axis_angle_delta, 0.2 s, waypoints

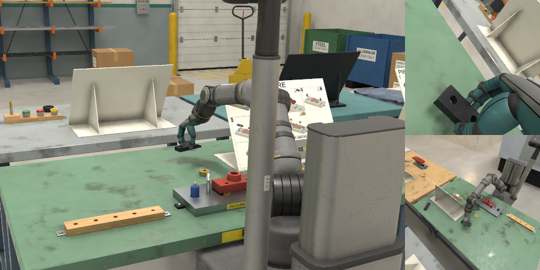R 649 -5 59, 0 0 -100, 97 26 0, 25, tips 13 20 104, 20 57 105, 6 57 105. Base. Camera -872 692 578, 86 -43 -28, -44 -90 2

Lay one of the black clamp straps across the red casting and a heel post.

position: -2.0 0.0 0.0; rotation: -0.01 0.33 -0.95 0.7; gripper: 1.0; thumb: 0.2 1.9 -0.6; index: -0.1 -0.9 -0.3; middle: -0.1 -1.0 -0.4
base: 0.0 0.0 0.0
